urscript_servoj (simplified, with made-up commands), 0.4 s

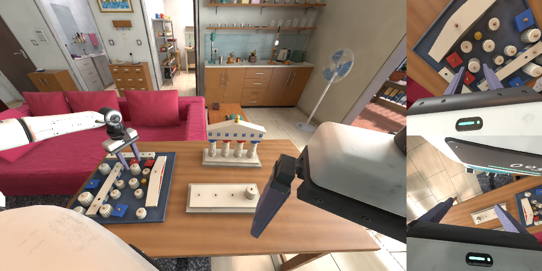R joints 115 23 -71 122 -54 101 -74, 248 -61 374, 0 0 -100, 1 100 0, 128. L joints 56 88 -72 90 -91 74 -90, 369 559 82, 0 0 -100, -100 3 0, 53. Torso joints 391. Base. Camera 146 42 593, 69 38 -61, 48 -88 0
right: servoj([2.0100, 0.4078, -1.2378, 2.1216, -0.9487, 1.7556, -1.2894])
right: rq_move(0)
left: servoj([0.9739, 1.5291, -1.2514, 1.5649, -1.5904, 1.2928, -1.5683])
left: rq_move(149)
set_torso([0.391])
set_base([0.000, 0.000, 0.0000])

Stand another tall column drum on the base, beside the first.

right: servoj([2.0099, 0.4071, -1.2381, 2.1207, -0.9488, 1.7558, -1.2897])
left: servoj([0.9645, 1.5224, -1.2573, 1.5588, -1.5952, 1.2783, -1.5756])
set_base([0.000, 0.000, 0.0004])
